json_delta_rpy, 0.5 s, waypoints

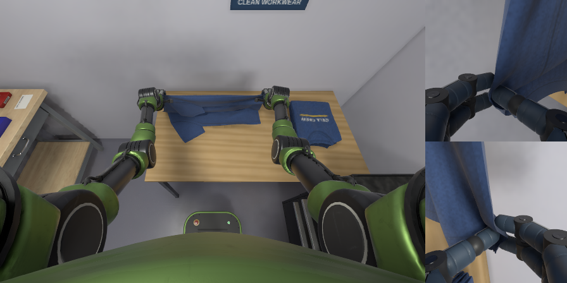R 828 -316 231, 87 0 -50, 50 1 87, 0, tips 0 -5 141, 12 7 144, -12 8 145. L 821 301 231, 87 0 -49, -49 0 -87, 0, tips 0 4 140, 12 -9 146, -12 -9 145. Base. Head 0 62. Camera 101 0 1003, 47 0 -89, 0 -100 0

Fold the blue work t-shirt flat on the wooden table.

{"right": {"position": {"x": -23.2, "y": -0.1, "z": -21.6}, "rotation": {"roll": 0.0, "pitch": 2.0, "yaw": 0.0}, "thumb": {"thumb_x": 0.0, "thumb_y": 22.3, "thumb_z": -14.6}, "index": {"index_x": 0.0, "index_y": -20.0, "index_z": -10.4}, "middle": {"middle_x": 0.0, "middle_y": -21.1, "middle_z": -11.3}}, "left": {"position": {"x": -23.7, "y": 0.4, "z": -21.7}, "rotation": {"roll": 0.0, "pitch": 0.2, "yaw": 0.0}, "thumb": {"thumb_x": 0.0, "thumb_y": -21.1, "thumb_z": -13.8}, "index": {"index_x": 0.0, "index_y": 20.9, "index_z": -11.7}, "middle": {"middle_x": 0.0, "middle_y": 21.1, "middle_z": -11.0}}, "base": {"forward": -0.2, "left": 0.0, "turn_left": 0.0}, "head": {"pan": -0.1, "tilt": 0.0}}
